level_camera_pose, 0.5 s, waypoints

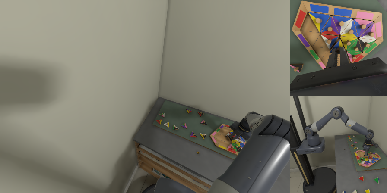R 645 707 352, -1 100 -1, 45 0 -89, 11. Base. Camera 768, 0 66 75, 100 0 0
R661677338499600499545500411011 B500500500

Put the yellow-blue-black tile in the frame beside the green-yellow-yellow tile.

R661678338499600499545500411000
